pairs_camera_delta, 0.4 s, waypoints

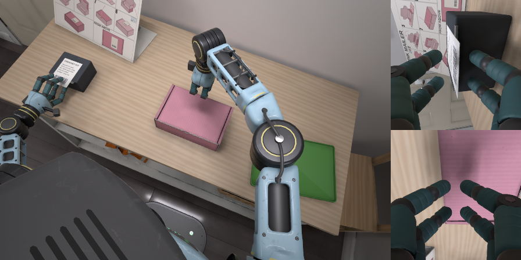R 23 -136 807, -5 35 94, -38 86 -34, 10, tips 19 -13 131, 19 13 131, -19 13 131, -19 -13 131. L -509 -173 889, 34 -78 53, -11 53 84, 30, tips 19 23 131, 19 -23 131, -19 -23 131, -19 23 131. Base. Camera 862, 6 -38 -92

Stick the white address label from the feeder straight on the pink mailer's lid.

R: position x=+0 y=+0 z=+0 grip=-1 thumb thumb_x=+0 thumb_y=+0 thumb_z=+0 index index_x=+0 index_y=+0 index_z=+0 middle middle_x=+0 middle_y=+0 middle_z=+0 ring ring_x=+0 ring_y=+0 ring_z=+0 | L: position x=+0 y=+0 z=+0 rotation rx=-0.1 ry=-0.1 rz=-0.1 grip=-10 thumb thumb_x=+0 thumb_y=-4 thumb_z=+1 index index_x=+0 index_y=+6 index_z=+0 middle middle_x=+0 middle_y=+6 middle_z=+0 ring ring_x=+0 ring_y=-4 ring_z=+1 | base forward=+0 left=+0 turn_left=+0.0
